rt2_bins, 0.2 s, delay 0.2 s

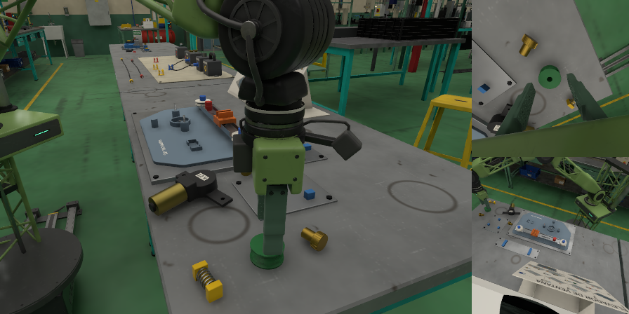R 1076 -242 46, 0 0 -100, 37 -93 0, 60. Base. Camera 1150 -559 301, -32 85 -42, 94 35 -1

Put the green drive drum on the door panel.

0 127 128 120 128 128 128 108 128 128 128
